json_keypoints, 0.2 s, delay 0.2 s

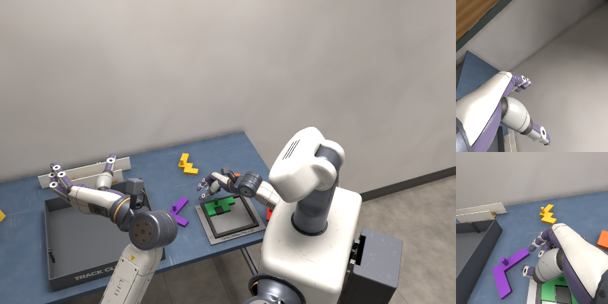R 487 -343 95, 62 44 -65, 57 -82 -2, 17, tips 15 24 125, 15 70 126, 6 43 73, -10 41 65, -22 39 59. L 514 146 634, 67 -74 7, -74 -67 1, 96, tips 15 12 123, 21 -106 124, 4 -106 125, -13 -107 122, -28 -104 102. Camera 7 624 1220, 28 -71 -65, -92 -39 3
{"right": {"points": [412.6, -396.6, 172.2, 476.3, -327.9, 94.9, 497.5, -358.6, 94.1], "thumb": [15.2, 24.1, 124.9], "index": [15.4, 70.2, 125.7], "middle": [6.4, 42.8, 73.2], "ring": [-10.3, 41.0, 64.9], "little": [-21.6, 39.4, 59.1]}, "left": {"points": [433.9, 234.7, 625.7, 470.9, 107.0, 634.9, 557.1, 184.5, 633.5], "thumb": [15.0, 12.0, 123.1], "index": [21.1, -105.6, 124.2], "middle": [4.0, -106.2, 125.3], "ring": [-12.6, -106.9, 121.5], "little": [-28.2, -104.4, 102.2]}}

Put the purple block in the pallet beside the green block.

{"right": {"points": [472.3, -323.7, 172.3, 549.8, -280.0, 89.4, 561.0, -317.2, 89.5], "thumb": [15.3, 23.1, 124.8], "index": [15.3, 71.1, 125.7], "middle": [6.4, 43.9, 74.2], "ring": [-10.3, 40.2, 65.8], "little": [-21.2, 39.3, 59.1]}, "left": {"points": [433.6, 234.4, 625.8, 470.6, 106.6, 635.0, 556.9, 184.2, 633.6]}}
